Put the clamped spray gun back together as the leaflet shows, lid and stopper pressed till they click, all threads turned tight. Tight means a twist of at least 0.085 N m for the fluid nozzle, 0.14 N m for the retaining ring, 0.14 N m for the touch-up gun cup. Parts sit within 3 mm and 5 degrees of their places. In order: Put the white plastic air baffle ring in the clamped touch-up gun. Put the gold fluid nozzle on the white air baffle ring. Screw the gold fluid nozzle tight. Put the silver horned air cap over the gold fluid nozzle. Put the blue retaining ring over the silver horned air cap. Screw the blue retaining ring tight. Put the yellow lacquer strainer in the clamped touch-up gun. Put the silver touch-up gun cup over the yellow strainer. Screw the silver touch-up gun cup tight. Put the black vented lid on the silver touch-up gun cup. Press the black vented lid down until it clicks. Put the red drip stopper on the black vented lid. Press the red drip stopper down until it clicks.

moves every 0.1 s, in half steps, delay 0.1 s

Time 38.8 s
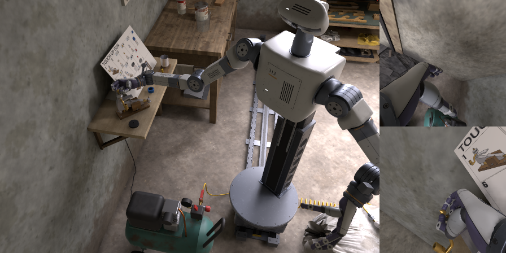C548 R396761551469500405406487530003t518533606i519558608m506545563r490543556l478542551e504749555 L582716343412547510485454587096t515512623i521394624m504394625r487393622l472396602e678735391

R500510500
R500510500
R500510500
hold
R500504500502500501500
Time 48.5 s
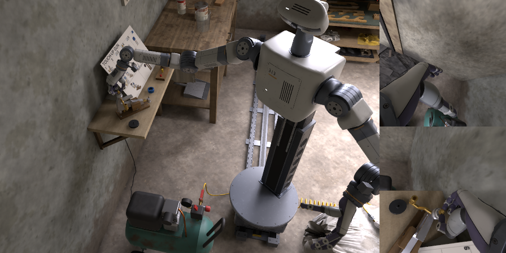C548 R396765555500600501422501437004t517533606i518561609m507543574r490541566l479539559e494728568 L582716343412547510485454587096t515512623i521394624m504394625r487393622l472396602e678735391

R503500500498526499500t501501498i501494497m500500497r500500497l500501498
R502502501500554500500t501505497i502492496l501500497e529538508
R503502502500586500500m500500497r500500497l501500497e535562486
R505500503500608500500t500505499i501492497m500500497r500500497l501501498
R506500502500624500500m500500497r500500497l500500498e517554453
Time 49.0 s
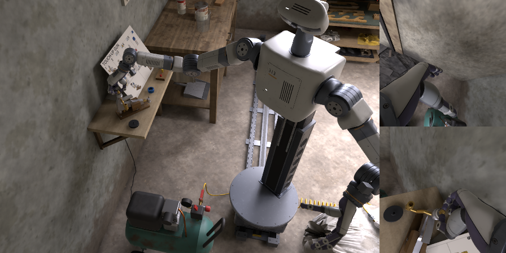C548 R396765555500600500405500470003t518534605i519560608m507543571r490540563l479539556e497733568 L582716343412547510485454587096t515512623i521394624m504394625r487393622l472396602e678735391

R506500502500626500500m500500497l500500498
R504502501500626500500t500504498m500500497r500500497l500500498
R504502501502628501500m500500497l500501498
R503502500503628500500m500500497r500501497l500501498
R503500500503620500500t500503498i501495497r500500499
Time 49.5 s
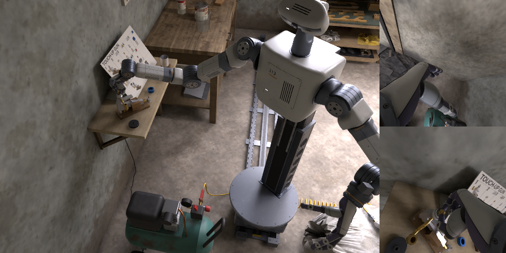C548 R397765555500600500426500567002t519534606i518559608m507543566r490540559l479540553e496740553 L582716343412547510485454587096t515512623i521394624m504394625r487393622l472396602e678735391

R503500500502600501500t499501499i500499499m500500501r500500501l500500501
R500500500502574501500t500499500i500502500m500500502
R500500503500542500500t500496501i500504500
R500498503500510500500t500494502i499507500m500500501r500500501l500499501
R500498503500476500500t499494502m500500504r500500502l500500502
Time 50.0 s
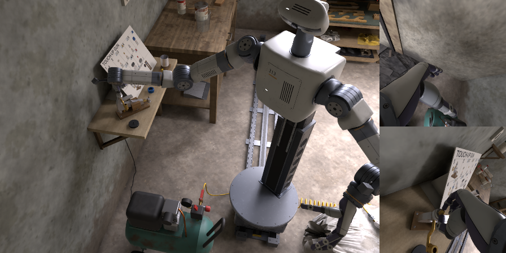C548 R398765554500600501482499598006t518531606i518561608m507543566r491541559l478540554e486728537 L582716343412547510485454587096t515512623i521394624m504394625r487393622l472396602e678735391

R499498502498446499500t499495500m500500506r500500504l500500502
R498498503498414499500t499500499i500501500m500500506l500500502
R498498503498392499500r499501503l500500502
R498498503500376500500m500500502r500500502e553542594
R497498500500374500500r500500502l500500502
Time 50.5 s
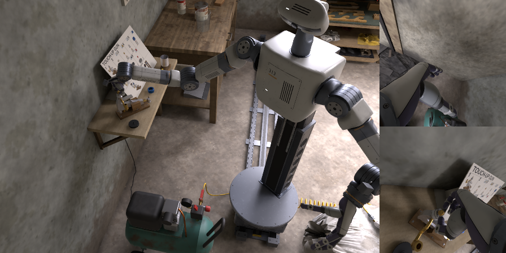C548 R397765555501600500429500570012t517527606i517566608m507543573r490541564l478540557e493739547 L582716343412547510485454587096t515512623i521394624m504394625r487393622l472396602e678735391

R496500499499374502500
R496500499497376500500t500504500i500495500r500500502l501499502
R496498499497376500500
R497498498497382500500t500504500i501495500
R497502498497402500500i501494500
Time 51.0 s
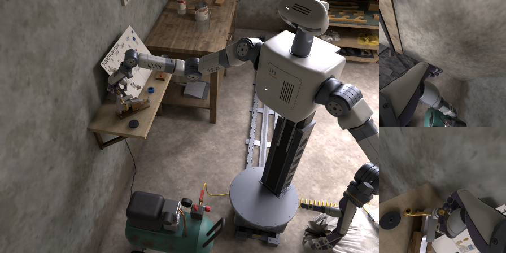C548 R397765555501600501403501474007t517531606i518562608m507543574r490541566l479539559e499737565 L582716343412547510485454587096t515512623i521394624m504394625r487393622l472396602e678735391

R497504498497424500500t500502500i500499499
R500504497497456500500t500502500
Rt500503500
Rt500502500
Rt501500499i501497499r500500499
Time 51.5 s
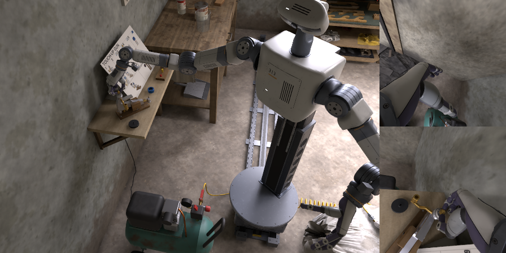C548 R396765554500600500424500435004t517534607i518562608m507543574r490541566l479539559e492728565 L582716343412547510485454587096t515512623i521394624m504394625r487393622l472396602e678735391

Rt501502498i501494498m500500497r500500497l500500498
Rl501500497
Rt501503498i501494497m500500497r500500497
R503498500500512500500t501504498i501494497m500500497r500500497l501501497
R503500500502534501500t501505498m500500497
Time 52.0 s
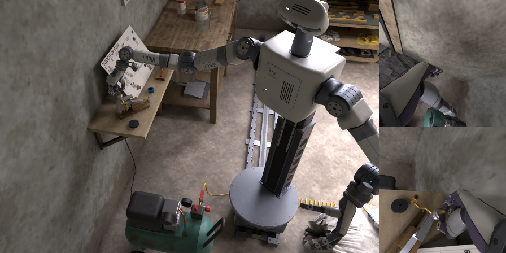C548 R396765554500600500424500435003t517534605i518560608m507543571r490540563l479539557e492728565 L582716343412547510485454587096t515512623i521394624m504394625r487393622l472396602e678735391

R503500500502564501500t501506498i501493497m500500497r500500497l500500498e532556493
R503500500500594500500m500500497r500500497l500500498e534566477
R504500501500614500500m500500497l500500498
R503500500500622500500m500500497r499500497l500501498
R503500500502624501500
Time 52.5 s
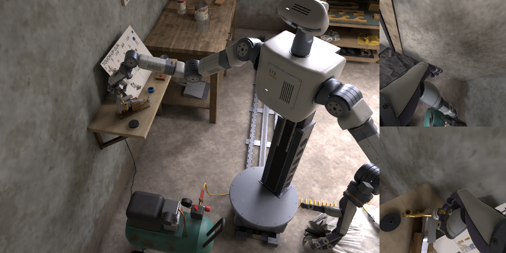C548 R397765555501600500400501496002t518534606i518560608m507543566r491540559l479540553e499739563 L582716343412547510485454587096t515512623i521394624m504394625r487393622l472396602e678735391

R503500500502626501500m500501498r500501498l500501499
R501500498502628501500
R501500498502628501500
R501500498502618501500t500504498i500497498
R500500497503594500500t500501500i500501500m500499501r500499500
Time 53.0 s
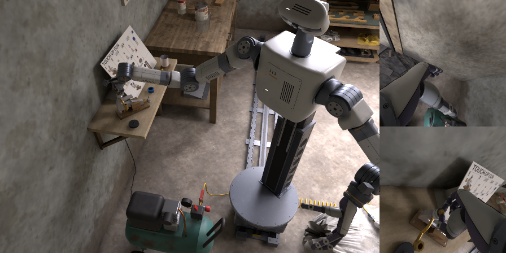C548 R398765554500600500447500585003t517534606i518559607m507544563r490541557l479541552e493739545 L583716343412547510485454587096t515512623i521394624m504394625r487393622l472396602e678735391

R500500500501564498500t501498500i500503500
R500498500501532498500t501496500i500504500
R500498503500500500500i500504500
R499496502500470500500t500497500i499503500
R498498503500438500500t500499500m500500501r500500501l500499501
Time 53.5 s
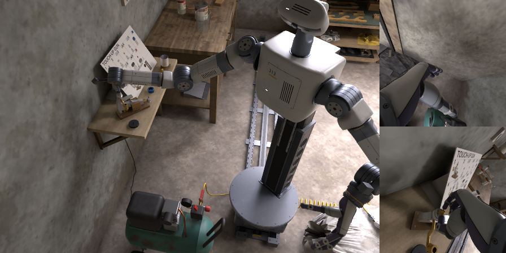C548 R398765554500600500477500597009t518530606i518564608m507543564r491540557l479541552e486729535 L582716343412547510485454587096t515512623i521394624m504394625r487393622l472396602e678735391

R498498503500406500500t500499500m500500505r500500504l500499504
R498500503500384500500i500501500m500500506r500499504l500499503
R498498503500376500500m500500506r499500506l500501504
R496498502500374500500m499500505l500499504
R497498500498376499500r500501503
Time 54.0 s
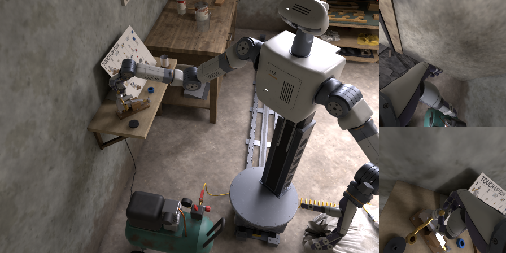C548 R397765555500600501413500548011t518529606i517566608m507543571r490540563l478540556e496742550 L583716343412547510486454587096t515512623i521394624m504394625r487393622l472396602e678735391

R496500499498374499500t500505500i501495500m500501503r500500503l501499503
R496500499497376500500r500500502
R496500499497386500500
R498500499497408500500i500495500
R498502499497436500500i500495500
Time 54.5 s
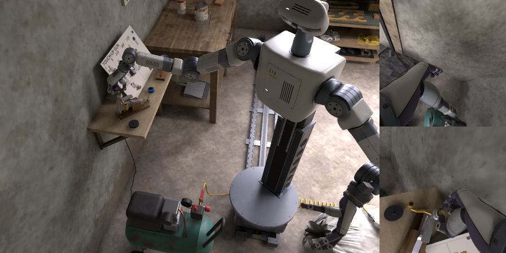C548 R396765554500600501412501453005t518533606i518561608m507544574r490540566l479539560e496735564 L582716343412547510485454587096t515512623i521394624m504394625r487393622l472396602e678735391

R501504498497466500500t500498499i500498499m500500499r500500499
R500502500500496500500t500501498i501496497m500500497r500500497l500500498
R502502501500528500500t500505497i501495496
R502502501500558500500t500505498m500500497r500500497l501500497
R503502502500588500500t500505499i501493498m500500497r500500497l501501497
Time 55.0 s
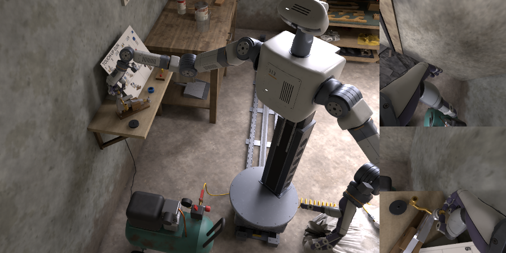C548 R396765554500600500417500444003t518533605i518559607m507544572r490540564l479539558e493731564 L582716343412547510485454587096t515512623i521394624m504394625r487393622l472396602e678735391

R503502502500610500500t501505499m500500497r500500497e533556482
R503502502502620501500m500500497r500500497l500500498
R504502501502626501500t501505498m500500497r500500497l500500498
R504502501500626500500
R503502500500626500500m500500497r500501497l500501498
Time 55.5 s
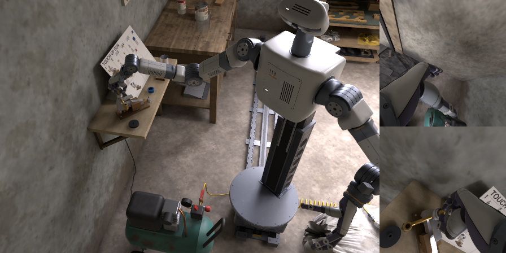C548 R397765554500600500406500533003t518534606i518559608m507544567r490540560l479540554e499742558 L582716343412547510485454587096t515512623i521394624m504394625r487393622l472396602e678735391

R503502500500626500500
R503502500503620500500t501503499i501496498r500500499
R501502498503598500500t500501500i500499500m500500501r500499501l500499501
R500502500501570498500t500498500i500502500m500500502
R500502500500536500500t500496500i499504500
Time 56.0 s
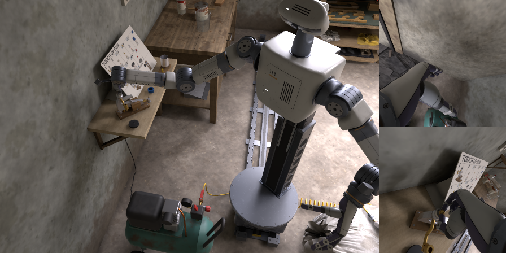C548 R398765554500600501471499596003t517534606i518559608m507544565r490540558l478540553e488733538 L582716343412547510485454587096t515512623i521394624m504394625r487393622l472396602e678735391

R500500503500508500500t500494500i499507499m500500502r500500501l500500501
R499498502500474500500t500494501i499506500m500500504r500500503l501500502
R499496502498444499500t500498500m500499505r500500503l501499503
R499498502498412499500i500501500m500500505r500499503
R498498503500390500500m500500504r500500502l500499502
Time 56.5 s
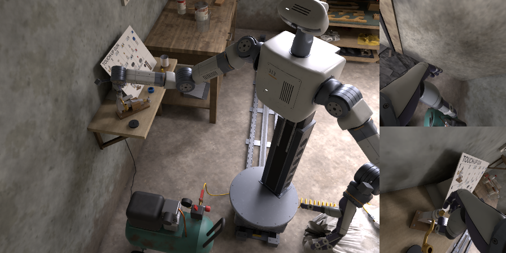C548 R397765554500600500459500591013t517527606i517566608m507543571r490539562l479539556e488733538 L582716343412547510485454587096t515512623i521394624m504394625r487393622l472396602e678735391

R498498503500376500500t500501500r500500502l500500502
R496498502500374500500r500500502e541518591
R497498500500374500500r500500502
R496500499497374500500t500505500i500495500r500501502l500501502
R496498499497378500500
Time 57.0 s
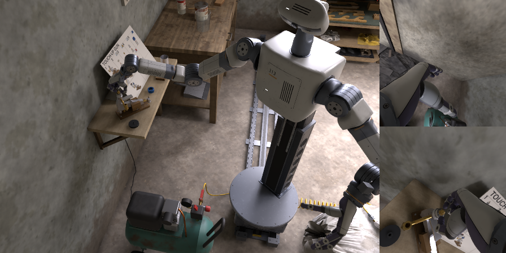C548 R397765555501600502401501513011t517528606i518566607m507544574r491539565l479539558e499741558 L582716343412547510485454587096t515512623i521394624m504394625r487393622l472396602e678735391

R496498499497384500500l500500501
R496500499497402500500i501495500
R498504499497426500500t500501500i500501500
R500504500497460500500t500502500i500501500
Rt500498500i500499500
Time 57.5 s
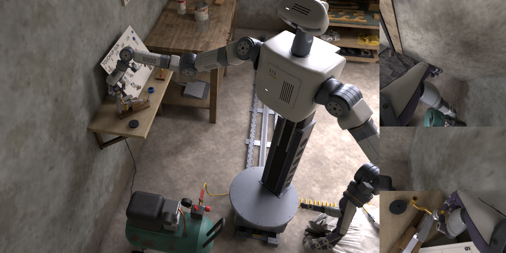C548 R396765554500600501422501437004t517533606i518561608m507544574r491540566l478539560e493730564 L582716343412547510485454587096t515512623i521394624m504394625r487393622l472396602e678735391

Rt500501499i500495499m499500499r500500499l500500499
R500500500500500500500t501503498i501492497m500500497r500500497l501500497
Rt501505497
Rt501505498i502492497m500500497r500500497l501501497
Rt500505498m500500497r500500497l501501497
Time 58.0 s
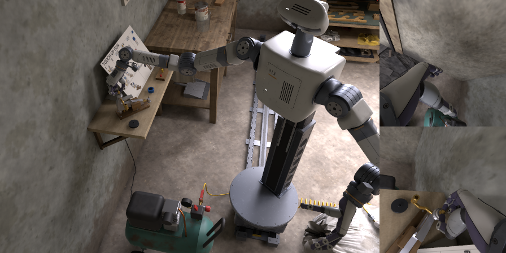C548 R396765554500600500424500435003t518534605i518559608m507544571r491540563l479539557e492729564 L582716343412547510485454587096t515512623i521394624m504394625r487393622l472396602e678735391

R502500501500514500500m500500497
R503500500500538500500i501492496m500500497r499500497l500500498
R503502500500568500500m500500497r499500497l500500498e532558486
R504502501500594500500m500500497l500500498e533568467
R504502501500614500500
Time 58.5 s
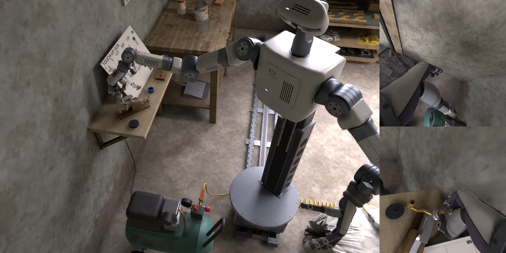C548 R396765554500600500408500460002t517534606i519559608m506544566r490540559l479540553e496734564 L582716343412547510485454587096t515512623i521394624m504394625r487393622l472396602e678735391

R504502501500624500500t501505498i501493496m500500497r500501498l500501498
R504502501500626500500
R504502501500628500500
R503500500501626498500m500501499r500502499l500501499
R503500500503626500500
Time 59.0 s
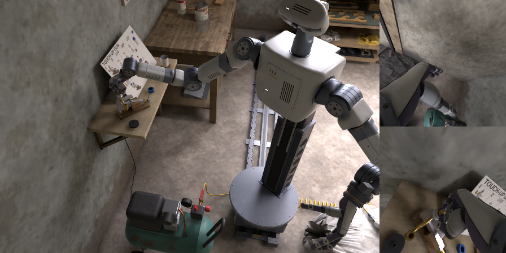C548 R397765554500600499418500557002t518534606i519559608m507544563r490541557l478541551e497743551 L583716343412547510485454587096t515512623i521394624m504394625r487393622l472396602e678735391

R501500498503614500500t500503499i500497499r500501500
R501500498503592500500t500501500i500501500m500499501r500499500l500499501
R501498498500560500500t500498500i500502500
R502500501500530500500t501496500i500504500r500499500
R500500503500496500500t500494501i499506499m500500503r500499502l501500502
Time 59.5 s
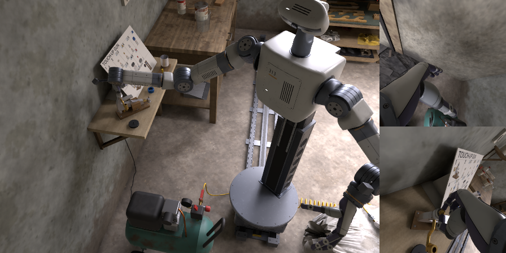C548 R398765554500600500480500598004t518533606i519560608m507544563r490541556l478541551e486730534 L582716343412547510485454587096t515512623i521394624m504394625r487393622l472396602e678735391

R499498502501466498500t500494502i499505500m500500506r500499506l501499504
R498496503500434500500t499498500m500500506l500499503
R498496503500404500500m500500506l500499505
R498498503498384499500m500500505r500500502
R498498503500374500500r500500502l501500504
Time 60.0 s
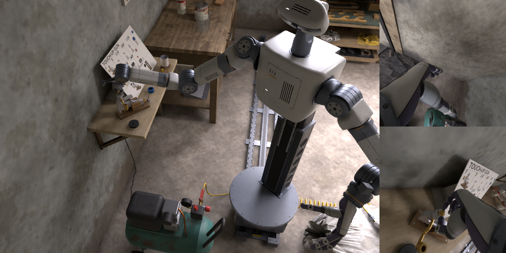C548 R397765554500600501438500578012t517528606i518566608m507543571r490540562l478539556e491738540 L582716343412547510485454587096t515512623i521394624m504394625r487393622l472396602e678735391

R497500500500374500500r500500502
R497500500499374502500m500500501r500500502
R496500499497374500500t500505500i500495500r500500502
R496498499497372500500
R497500500497386500500i501495500
